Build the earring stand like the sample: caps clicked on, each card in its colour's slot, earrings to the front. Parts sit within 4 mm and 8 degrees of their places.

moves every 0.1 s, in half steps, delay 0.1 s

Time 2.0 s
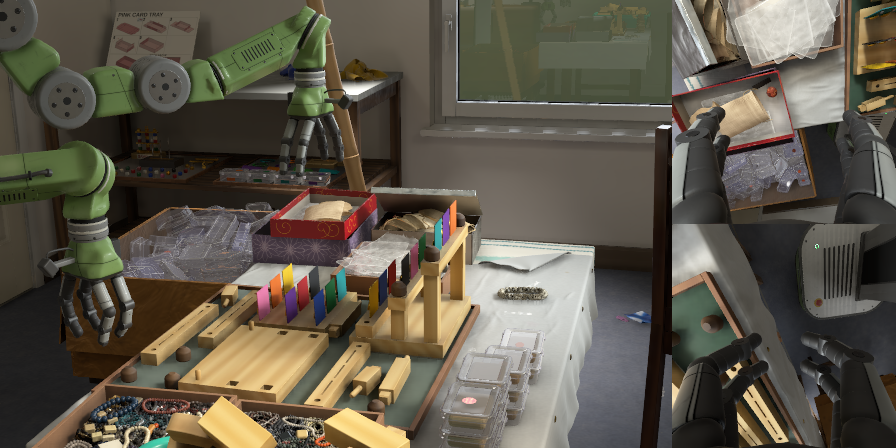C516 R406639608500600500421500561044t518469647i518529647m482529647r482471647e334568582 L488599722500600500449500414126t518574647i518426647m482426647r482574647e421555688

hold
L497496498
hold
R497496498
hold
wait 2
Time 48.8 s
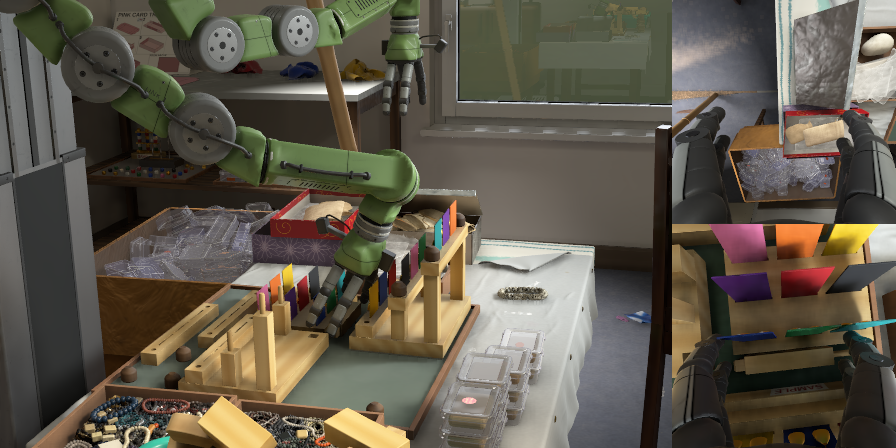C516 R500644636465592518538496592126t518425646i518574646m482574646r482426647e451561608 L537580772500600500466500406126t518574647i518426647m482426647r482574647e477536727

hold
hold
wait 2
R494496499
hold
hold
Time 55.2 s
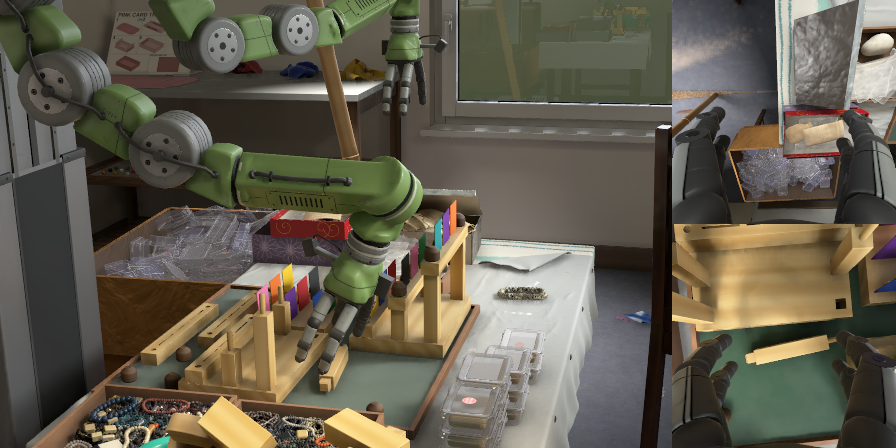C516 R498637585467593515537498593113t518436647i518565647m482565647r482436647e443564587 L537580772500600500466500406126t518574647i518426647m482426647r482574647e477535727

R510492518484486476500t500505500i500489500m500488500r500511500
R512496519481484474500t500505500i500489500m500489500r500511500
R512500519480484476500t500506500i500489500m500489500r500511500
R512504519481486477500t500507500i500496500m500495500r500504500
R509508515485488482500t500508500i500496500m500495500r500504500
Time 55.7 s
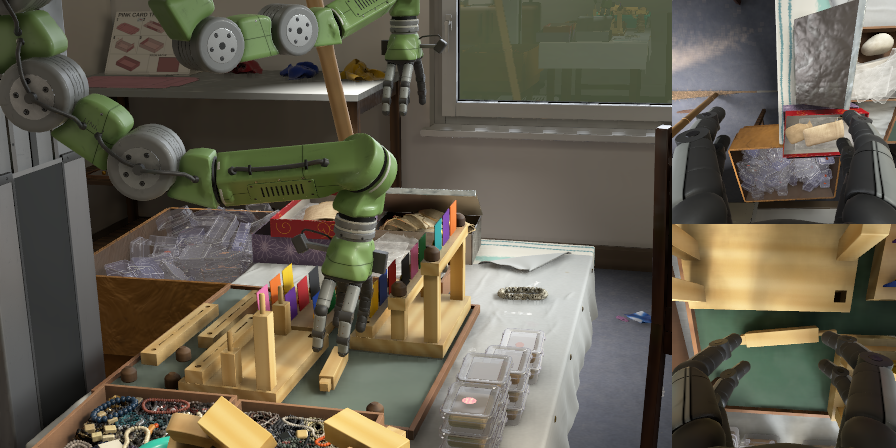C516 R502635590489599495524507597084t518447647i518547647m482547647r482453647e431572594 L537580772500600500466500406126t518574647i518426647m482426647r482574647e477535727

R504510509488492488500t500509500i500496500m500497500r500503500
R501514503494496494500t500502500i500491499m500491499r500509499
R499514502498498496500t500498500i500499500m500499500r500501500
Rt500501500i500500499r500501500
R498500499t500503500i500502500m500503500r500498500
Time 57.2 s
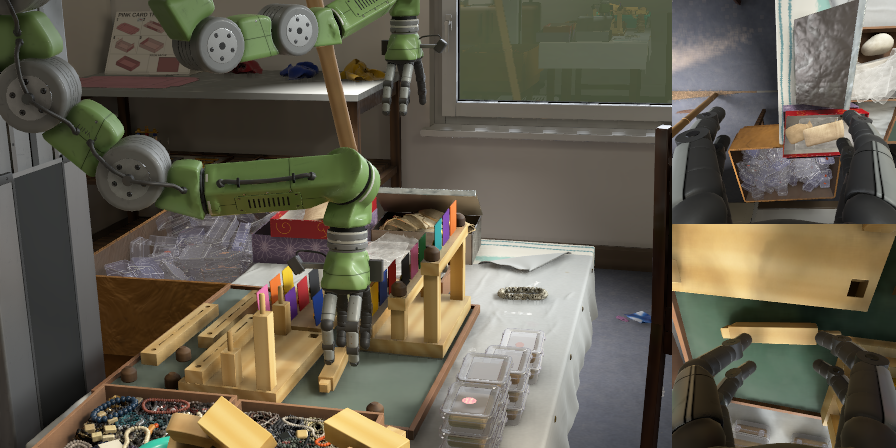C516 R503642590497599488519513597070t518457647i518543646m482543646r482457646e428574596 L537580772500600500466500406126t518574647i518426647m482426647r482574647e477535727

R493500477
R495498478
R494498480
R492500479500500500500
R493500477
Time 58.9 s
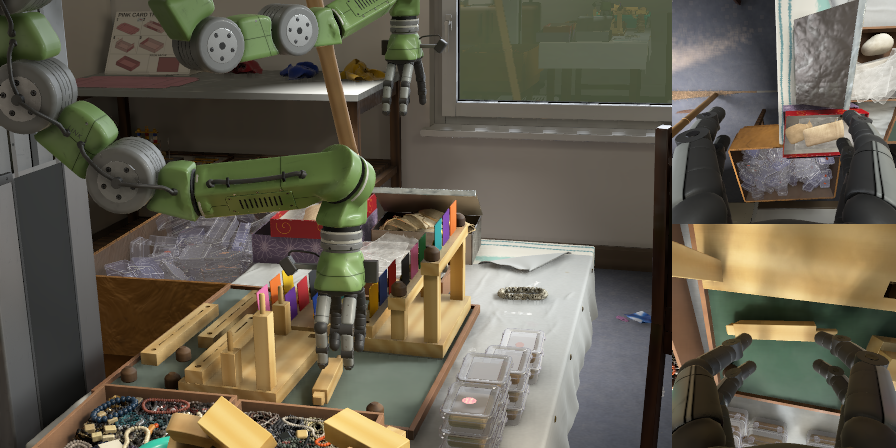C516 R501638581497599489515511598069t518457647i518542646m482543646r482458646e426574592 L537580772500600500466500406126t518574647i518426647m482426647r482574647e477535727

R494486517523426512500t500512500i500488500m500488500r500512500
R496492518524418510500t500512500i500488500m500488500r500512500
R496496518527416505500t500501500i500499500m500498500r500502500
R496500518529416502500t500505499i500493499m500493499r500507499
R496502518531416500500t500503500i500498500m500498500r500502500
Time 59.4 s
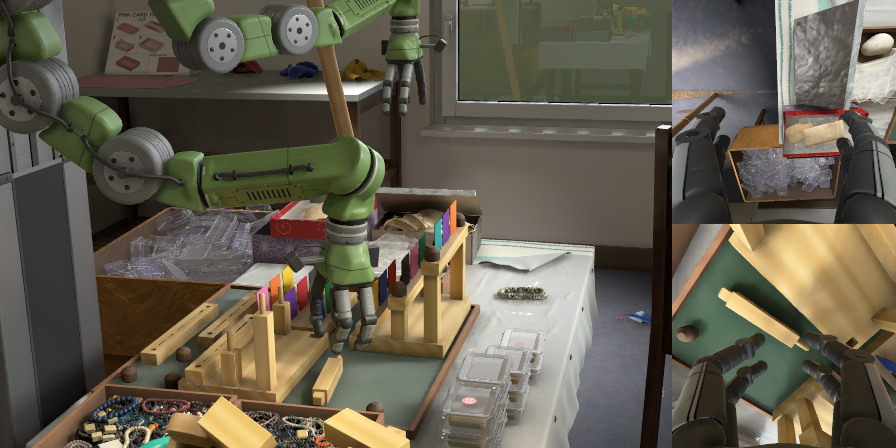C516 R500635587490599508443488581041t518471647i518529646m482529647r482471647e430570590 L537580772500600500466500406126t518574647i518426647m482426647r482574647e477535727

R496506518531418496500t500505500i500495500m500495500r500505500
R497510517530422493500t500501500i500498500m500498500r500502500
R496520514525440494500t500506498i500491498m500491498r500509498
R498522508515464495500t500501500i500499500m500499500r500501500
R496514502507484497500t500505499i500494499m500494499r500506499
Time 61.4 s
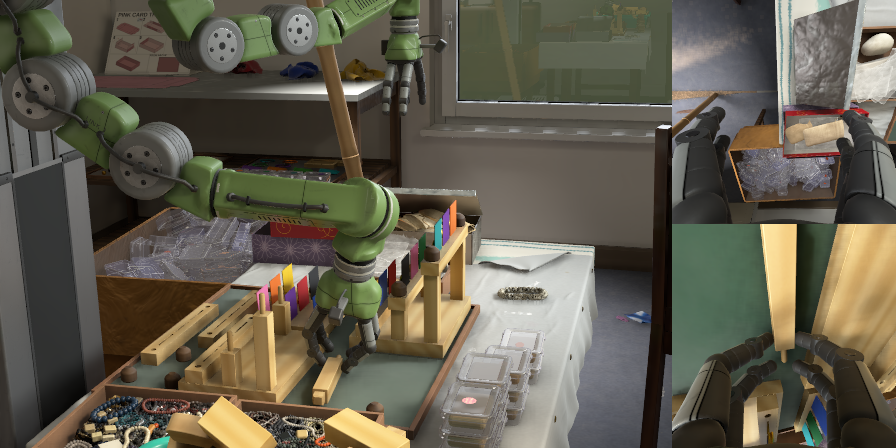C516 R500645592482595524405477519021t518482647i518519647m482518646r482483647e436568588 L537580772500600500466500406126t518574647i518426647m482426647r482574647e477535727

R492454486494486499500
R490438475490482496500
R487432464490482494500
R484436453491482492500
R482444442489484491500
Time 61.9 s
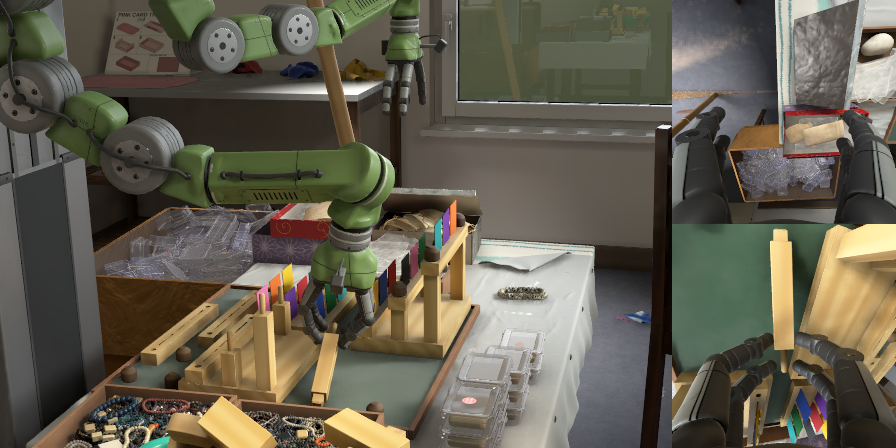C516 R498631585484598515402483507020t518482646i518519646m482518646r482483647e431566588 L537580772500600500466500406126t518574647i518426647m482426647r482574647e477535727

R482454435488486488500i500498500
R480466429488490485500
R479478428488492485500
R480490434488494485500
R484498446490498489500
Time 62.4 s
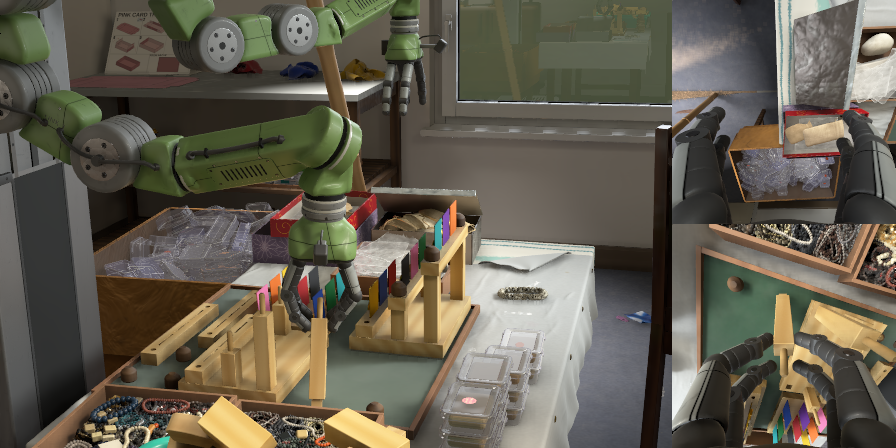C516 R493622567496600503400496498020t518482646i518518647m482518646r482483647e421566586 L537580772500600500466500406126t518574647i518426647m482426647r482574647e477535727

R491500469494500494500
hold
Ri500498499
hold
hold
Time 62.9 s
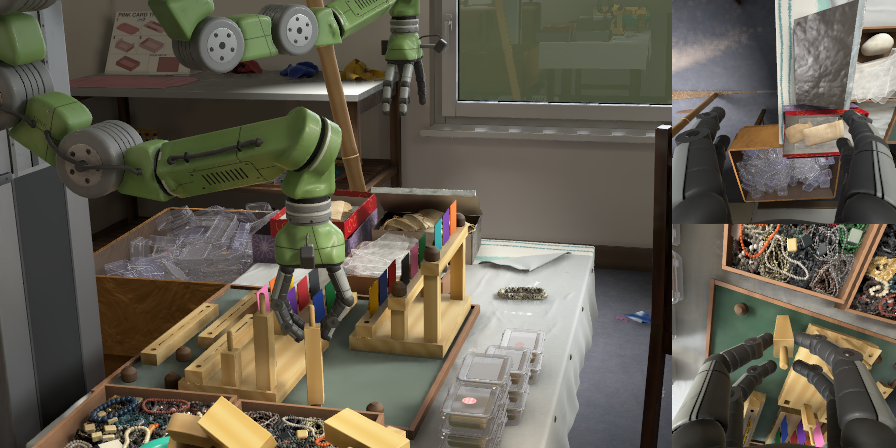C516 R492622561499600500400499498020t518482646i518518647m482518646r482483647e419567586 L537580772500600500466500406126t518574647i518426647m482426647r482574647e477535727

hold
hold
hold
R497500501
hold
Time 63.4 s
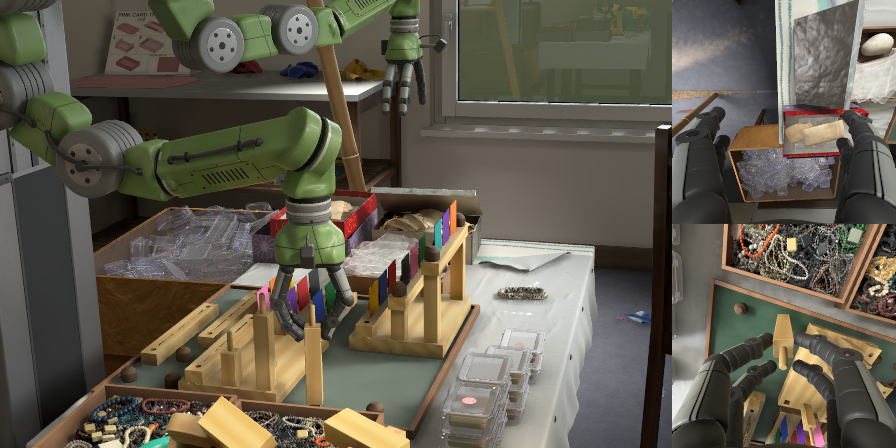C516 R492622562499600500400499498020t518482646i518518646m482518646r482483647e419567586 L537580772500600500466500406126t518574647i518426647m482426647r482574647e477535727

hold
hold
Rt500505499i500494498m500495498r500505498
R497494501t500507498i500490497m500491497r500509497
R497480520501504498500t500507498
R498466546501508498500t500507498i500489497m500494498r500506498
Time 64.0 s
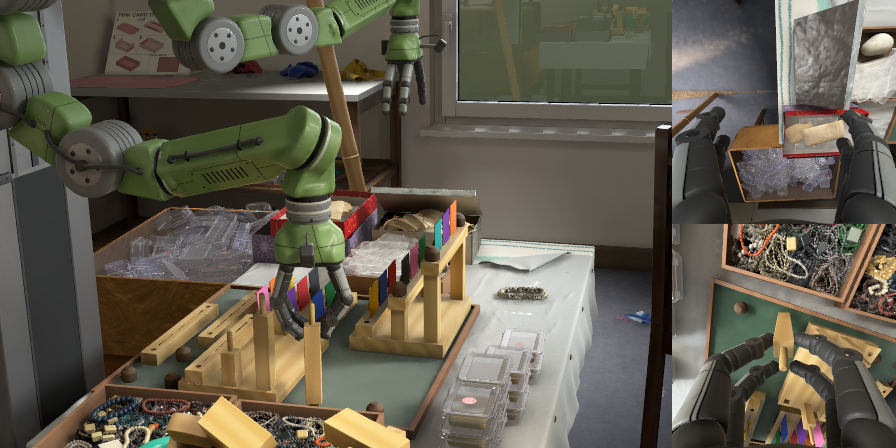C516 R492621562500600500400500498018t518483646i518517646m482512644r482489645e419567586 L537580772500600500466500406126t518574647i518426647m482426647r482574647e477535727

R496462580503514499500
R495464612504520498500
R495470626504522498500
R495478631506524499500
R496488629507524500500
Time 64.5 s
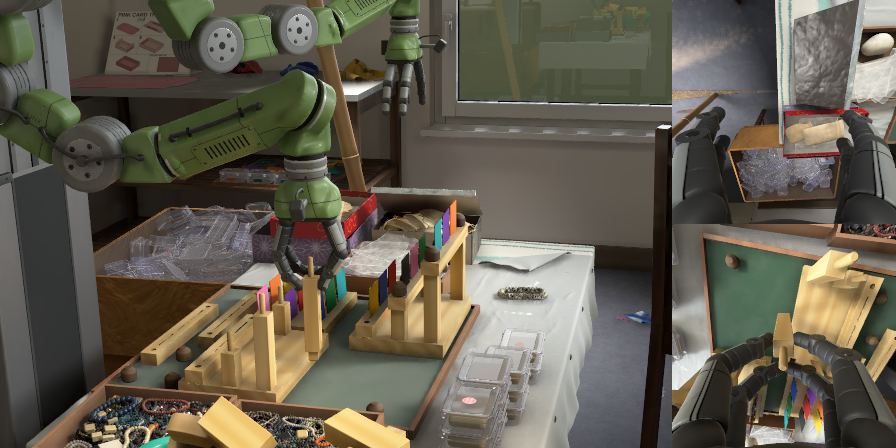C516 R491612589502600501401502514017t518483647i518517647m482508643r482492643e415566592 L536580772500600500466500406126t518574647i518426647m482426647r482574647e477535727

R496498620506522501500
R498510588504516500500
R495518553503510499500
R497514524
hold
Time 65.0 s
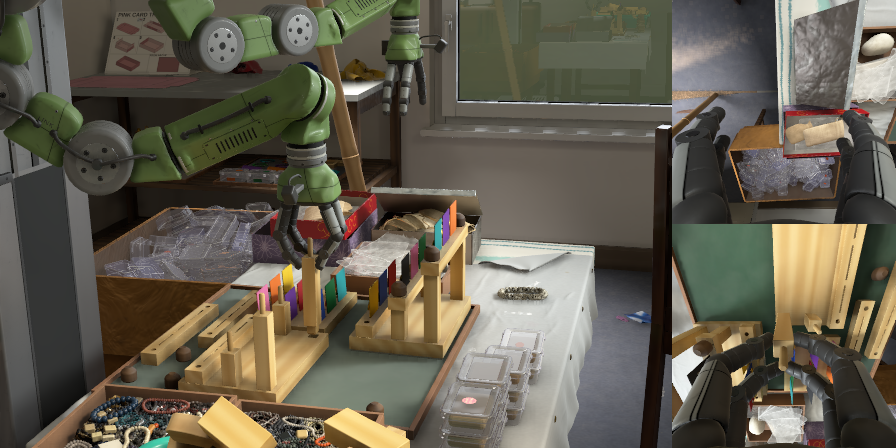C516 R491614614502600504404501529017t518483647i518517647m482508643r482492643e415569599 L537580772500600500466500406126t518574647i518426647m482426647r482574647e477535727

R497500498503500499500
hold
hold
R498502499503504499500
R499502497506506499500
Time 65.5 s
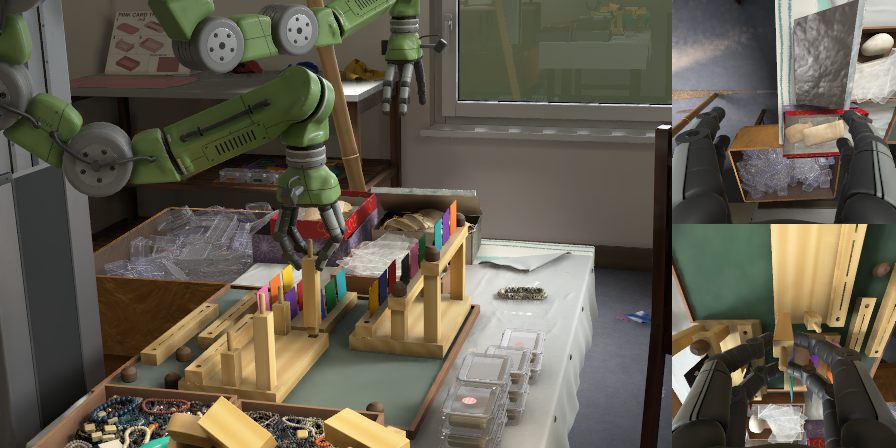C516 R491614614503600506405501530017t518483647i518517647m482508643r482492643e415570598 L537580772500600500466500406126t518574647i518426647m482426647r482574647e477535727

R498502496506504499500
hold
R496502500
R497506501
R498518499
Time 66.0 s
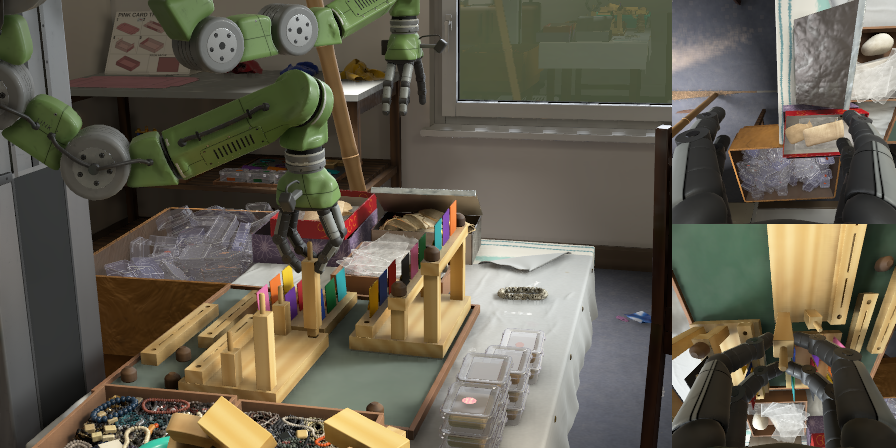C516 R491615614503600508405500532017t518483647i518517647m482508643r482492643e414571598 L537580772500600500466500406126t518574647i518426647m482426647r482574647e477535727

R498526499
R498518499
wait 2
Rt500506498i500492497
Rt500502499i500497499
Rt500499500i500501500m500501500r500499500
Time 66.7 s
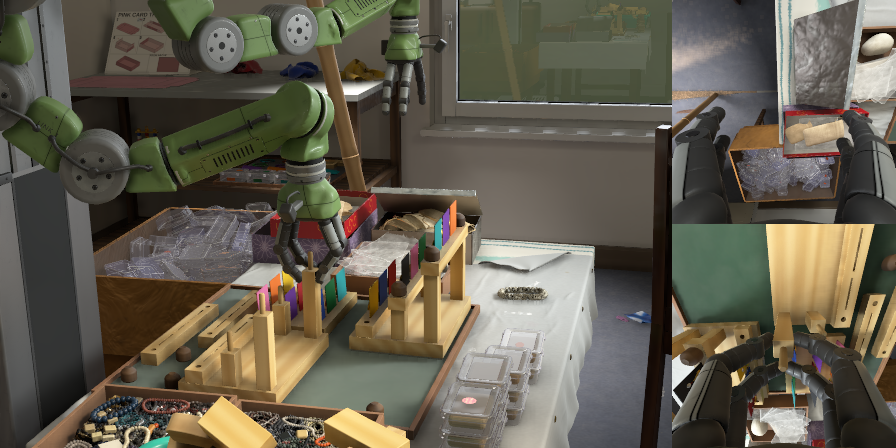C516 R491619613503600508405500532019t518483647i518518647m482508643r482492643e414572598 L537580772500600500466500406126t518574647i518426647m482426647r482574647e477535727

Rt500498500i500501500m500502500r500498500
Rt500498500i500502500m500503500r500497500
Rt500498500i500502500m500503500r500497500
Rt500495500i500505500m500507501r500492501
Rt500493500i500507500m500512502r500487502
Rm500512503r500487503
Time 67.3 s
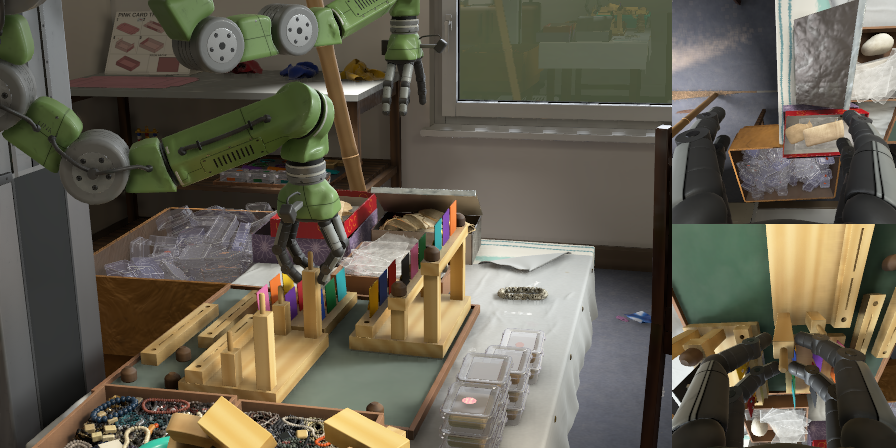C516 R491619613503600508405500532029t518477647i518522647m482515644r482485644e414572598 L537580772500600500466500406126t518574647i518426647m482426647r482574647e477535727

Rm500510502r500490502
hold
Rm500503501
hold
R498492499
R498480499r500499500
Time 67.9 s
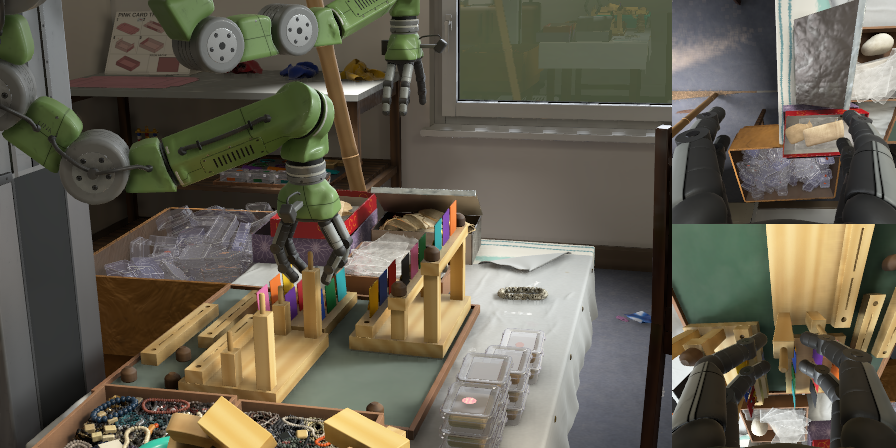C516 R491619613503600508405500532036t518474647i518526647m482526647r482475646e414572598 L537580772500600500466500406126t518574647i518426647m482426647r482574647e477535727

R497454498
R496432500
R487432502
R472448507499500502500
R443480512496500502500
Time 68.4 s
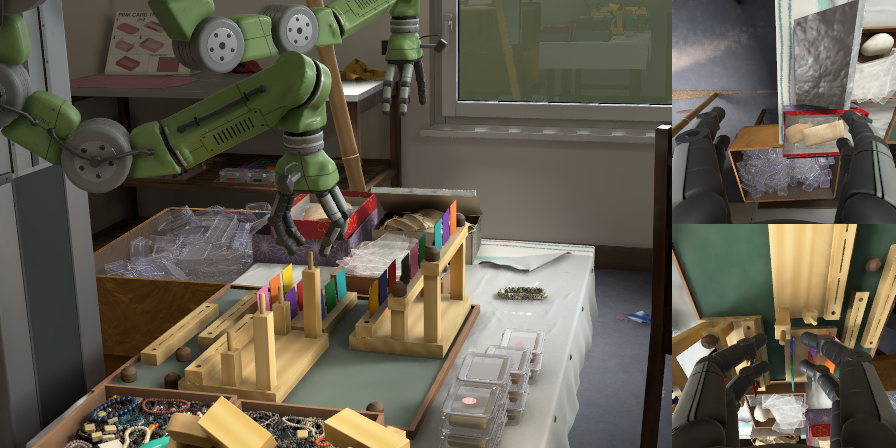C516 R489605614503600508405501532036t518474647i518526647m482526647r482474646e414566598 L537580772500600500466500406126t518574647i518426647m482426647r482574647e477535727

R418510518
R404536523496500502500
R398554524496498502500
R399564522496498502500
R402568522496500502500
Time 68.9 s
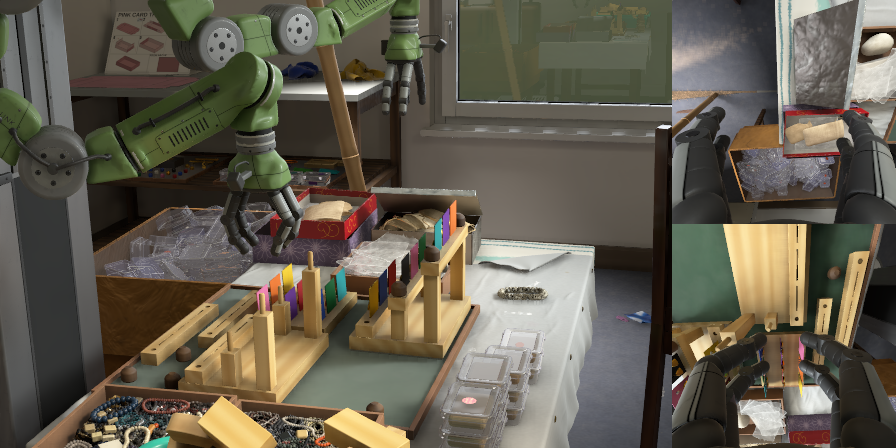C516 R469611619503600504405501532036t518474647i518526647m482526647r482474646e396571596 L536580772500600500466500406126t518574647i518426647m482426647r482574647e477535727

R406572522498500503500
R409576522498500503500
R413580519
R418578518497498501500
R441568513
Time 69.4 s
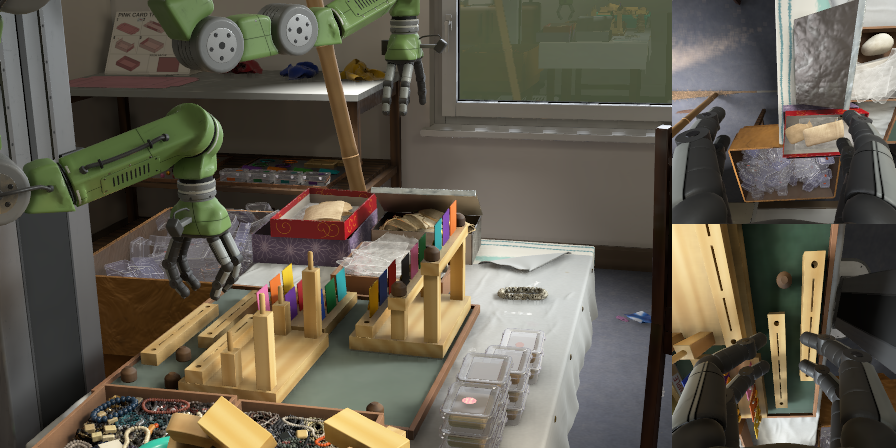C516 R442633625501600501405500531036t518474647i518526647m482526647r482474646e375578584 L537580772500600500466500406126t518574647i518426647m482426647r482574647e477535727

R465552507
R483528504
R493508500
hold
hold
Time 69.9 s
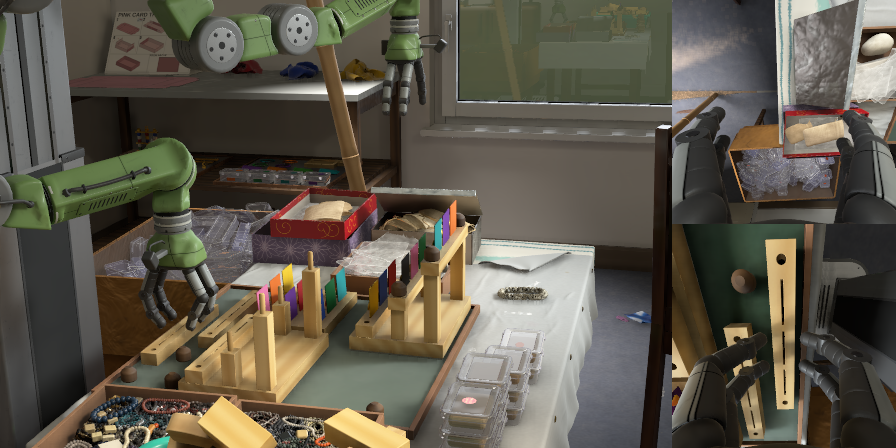C516 R435642627500600500405500531036t518474647i518526647m482526647r482474646e373578581 L537580772500600500466500406126t518574647i518426647m482426647r482574647e477535727

R498514499500502500500t500503500i500497500m500497500r500502500
R501526498t500505500i500495500m500495500r500504500
R501520498t500505500i500495500m500495500
R498506499t500505500i500495500m500495500r500504500
Rt500504500i500496500m500496500r500504501
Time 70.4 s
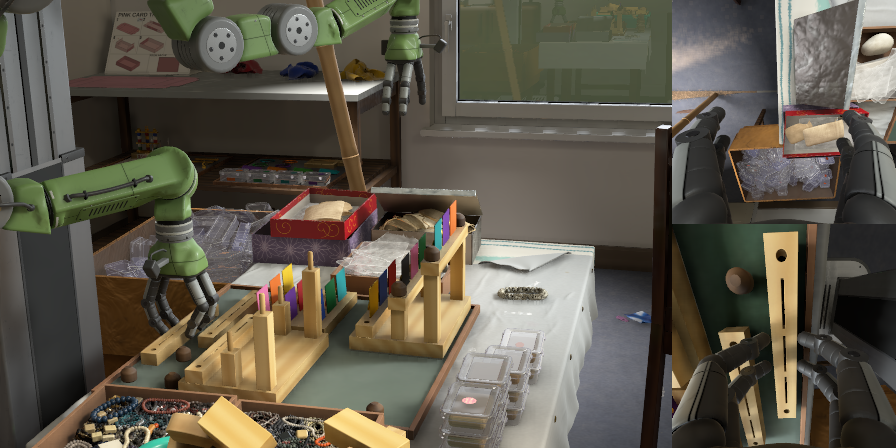C516 R436646627500600500405500532027t518478647i518522647m482522647r482477646e373579581 L537580772500600500466500406126t518574647i518426647m482426647r482574647e477535727

R498496499t500501500m500499500r500504501
R499488497t500509497i500488496m500488496r500511497
R504474493t500516493i500477490m500476490r500521491
R524454473t500518493i500476489m500475489r500522490
R547438451t500514494i500479491m500479491r500518492
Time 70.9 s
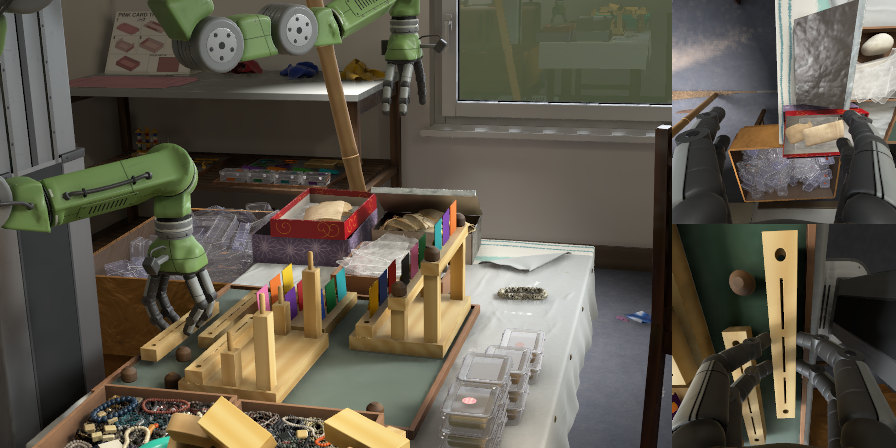C516 R437642626500600500405500531022t518481646i518519646m482519646r482481646e373578583 L537580772500600500466500406126t518574647i518426647m482426647r482574647e477535727

R562432435499500502500t500513495i500481493m500481493r500517493
R572430425t500512495i500482493m500482493r500516493
R578434419
R579440417
R579446417
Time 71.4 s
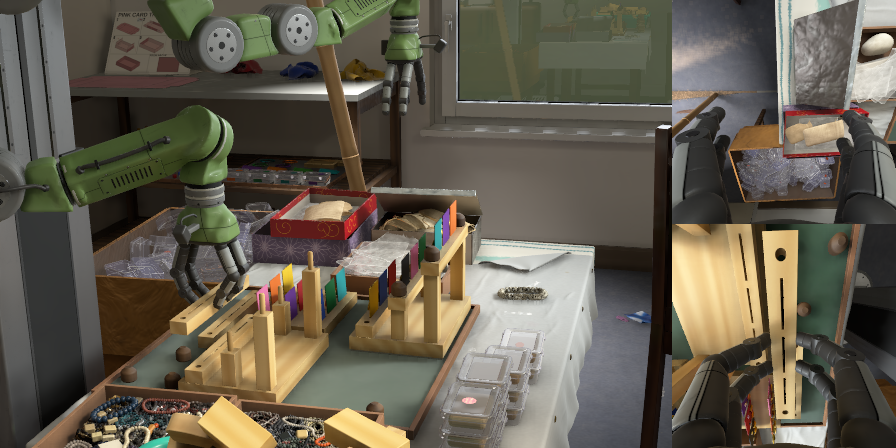C516 R455625607500600501405499532022t518481646i518519646m482519646r482480646e383575593 L537580772500600500466500406126t518574647i518426647m482426647r482574647e477535727

R573456423t500515495i500479492m500479492r500519493e574476510 Le500502500
R552480443t500515494i500479491m500479491r500520492
R531502465
R512508484
hold
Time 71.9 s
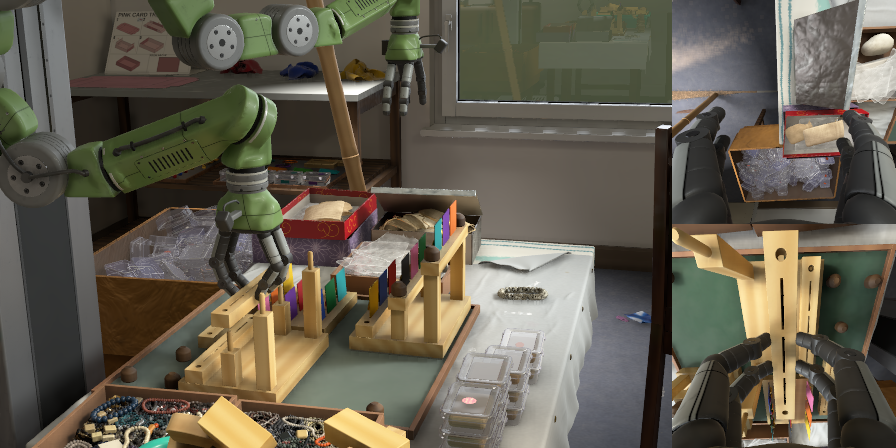C516 R469618592499600500405499532022t518481646i518519646m482519646r482481646e394572595 L537580772500600500466500406126t518574647i518426647m482426647r482574647e477536727

hold
hold
R499502497
R499506497501498498500
R499508497
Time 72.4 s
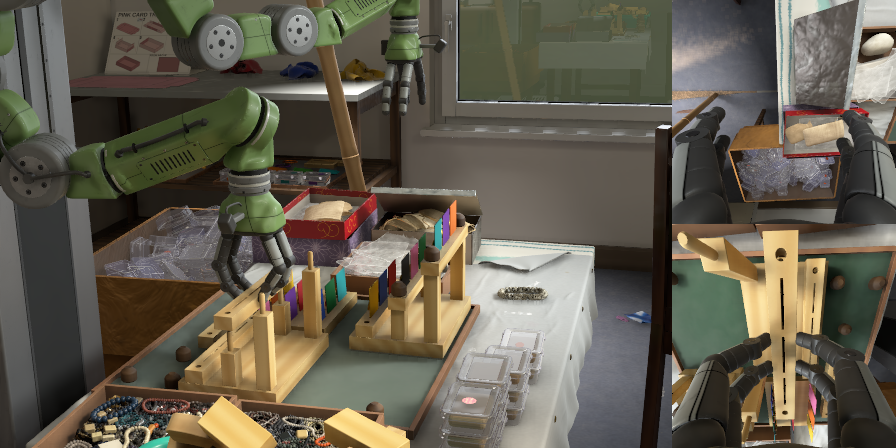C516 R470619592500600500405500531022t518481646i518519646m482519646r482481646e395573595 L537580772500600500466500406126t518574647i518426647m482426647r482574647e477536727

R497508498
R497510498
R496510500
R497506501
hold
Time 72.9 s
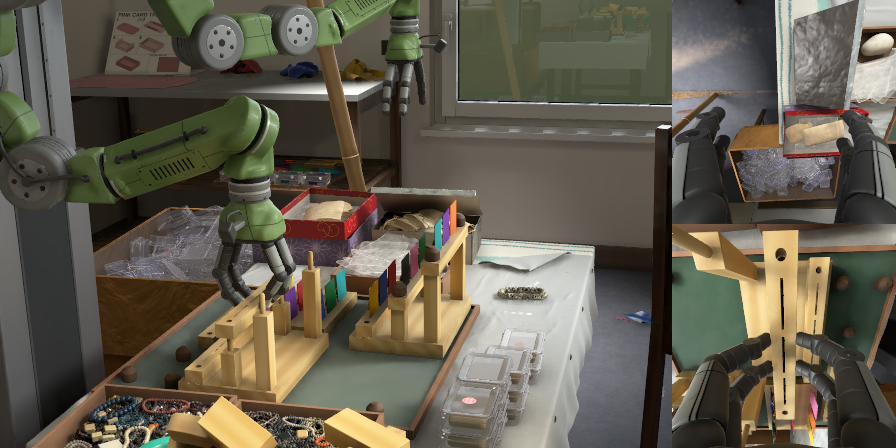C516 R470622591500600500405500531022t518481646i518519646m482519646r482481646e394574595 L537580772500600500466500406126t518574647i518426647m482426647r482574647e477536727

hold
R498510499
R498522499
R498526499
R498522499
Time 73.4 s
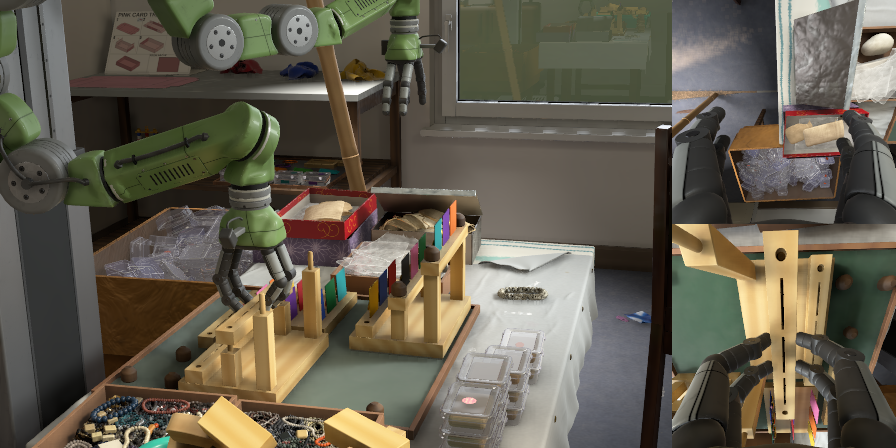C516 R470625592500600500405500531022t518481646i518519646m482519646r482481646e394575595 L537580772500600500466500406126t518574647i518426647m482426647r482574647e477536727

R497512498
hold
hold
Rt500509497i500487496m500487496r500513496
Rt500502499i500498499m500498499r500502499
Rt500499500i500501500m500501500r500499500
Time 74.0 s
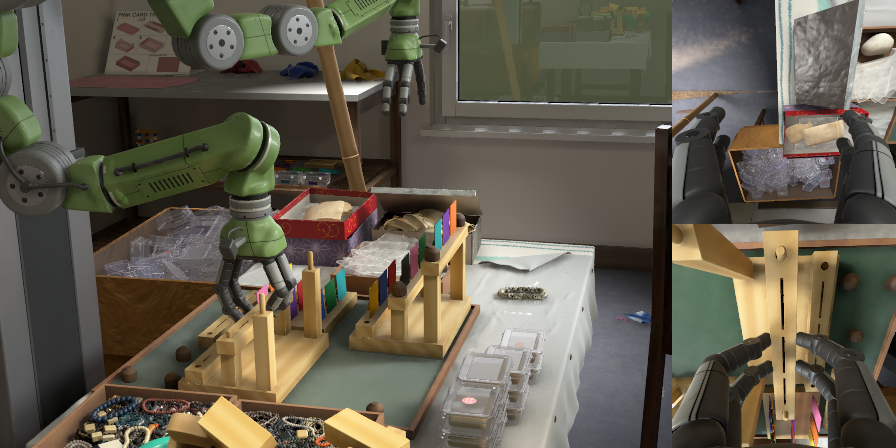C516 R470628591500600500405500531025t518480646i518520646m482520646r482479646e393576595 L537580772500600500466500406126t518574647i518426647m482426647r482574647e477536727

R498502499t500499500i500501500m500501500r500499500
Rt500498500i500502500m500502500r500498500
Rt500498500i500502500m500502500r500498500
Rt500496500i500503500m500503500r500496500
Rt500497500i500503500m500503500r500498500
Ri500503500m500503500r500498500
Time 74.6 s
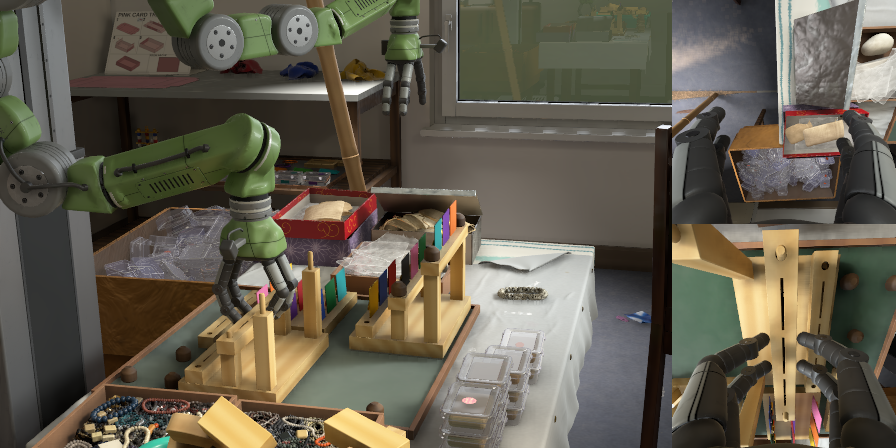C516 R470628591500600500405500531033t518475646i518524646m482524646r482476646e393576595 L537580772500600500466500406126t518574647i518426647m482426647r482574647e477536727

Rt500499500
R498494499r500499500
R498486499m500501500
R496474502
R490458513
R480458532498500496500
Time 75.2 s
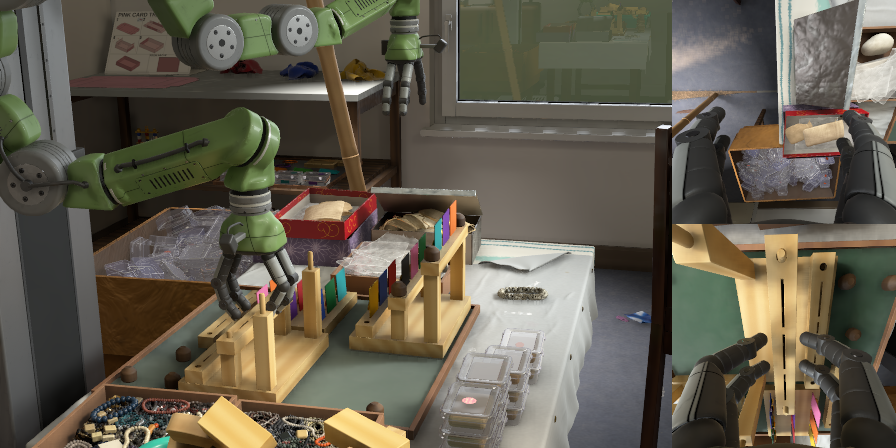C516 R470625592500600500405500531035t518474646i518526646m482526646r482475646e394575595 L537580772500600500466500406126t518574647i518426647m482426647r482574647e477536727

R465480561498500492500
R453510584497500489500
R446538598496500488500
R446556603497500486500
R446570598498500487500
